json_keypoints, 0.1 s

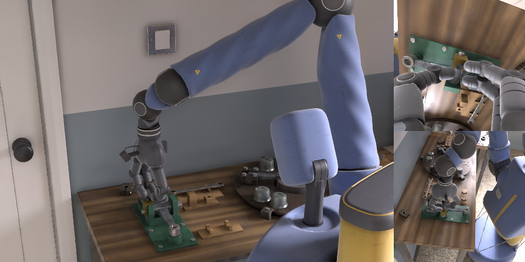R 548 27 83, 0 0 -100, 98 -20 0, 13, tips 0 -19 159, 15 17 160, -15 17 160. Camera -588 951 877, 67 -64 -38, -70 -72 -1
{"arm": {"points": [548.0, 26.5, 203.2, 531.5, 30.1, 83.2, 564.0, 23.5, 83.1], "thumb": [0.0, -18.6, 158.7], "index": [15.2, 17.4, 160.1], "middle": [-15.2, 16.6, 159.8]}}

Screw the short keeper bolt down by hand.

{"arm": {"points": [547.1, 27.6, 203.4, 531.2, 31.2, 83.4, 562.7, 24.4, 83.4], "thumb": [0.0, -17.1, 158.7], "index": [15.2, 16.0, 160.1]}}
